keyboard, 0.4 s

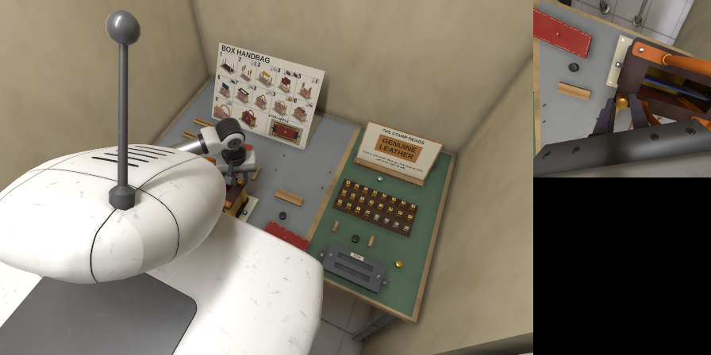R -121 862 551, 0 100 0, -100 0 -8, 25. Base. Camera 1007, -4 84 54, 100 4 0

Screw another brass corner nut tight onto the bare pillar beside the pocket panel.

> q45
